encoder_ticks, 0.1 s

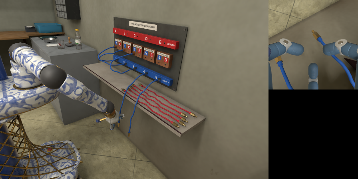R joints 83 90 45 90 -37 25 -81, 461 -246 614, 42 39 -82, 61 55 57, 36, tips 0 -26 132, 23 13 132, -23 13 132. Torso joints 515. Base. Camera 7 -992 1314, 56 69 -46, 79 -61 4
2994,3072,2560,3067,1629,2336,1129,36,0,-26,132,23,13,132,-23,13,132,515,0,0,2048

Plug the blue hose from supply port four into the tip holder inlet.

2987,3076,2553,3059,1625,2331,1128,36,0,-26,132,22,12,132,-22,13,132,515,0,0,2048
